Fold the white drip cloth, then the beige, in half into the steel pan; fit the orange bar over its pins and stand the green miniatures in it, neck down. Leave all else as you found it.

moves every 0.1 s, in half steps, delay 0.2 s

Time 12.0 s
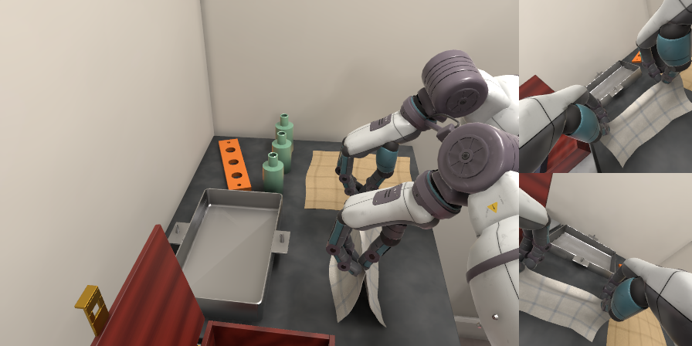C535 R546627421500600500406500533000t522559650i530574654m505570653e670626433 L539626375500600501595500467000t523437650i530419653m506425653e587617262

R433424513499494498500 L437422511500494500500e447460541
R415450514 L417450514e454462537
R401466518500498500500 L403468517500498500500e459462532
R397486519 L399488516500498500500e463466524
R395496519 L397494517
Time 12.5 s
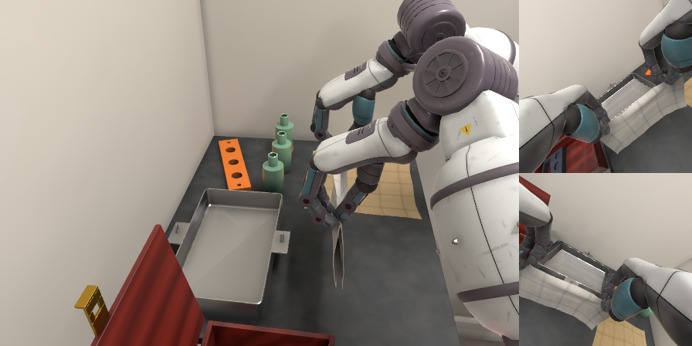C535 R529605425501600500404501528000t522559650i530574654m505570653e642615437 L524604378501600500596499473000t523437650i530419653m506425653e572606274

R397504519 L397502517
R405516517 L403514515
R433544512 L430544510
R465572507501500504500 L462572504
R490588503 L490590501e524528481
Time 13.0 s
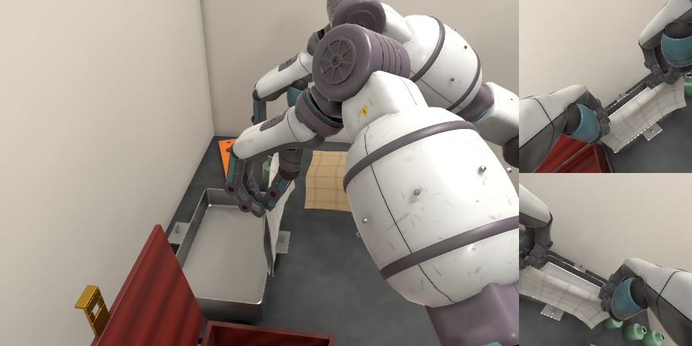C535 R506604429502600499404502527000t522559650i530574654m505570653e627607434 L500604382502600499596498473000t523437650i530419653m506425653e566599280

R498588501 L498588501
R488584501 L488584501
R474580505 L473580501
R458566507 L457568503
R448558507 L448560507
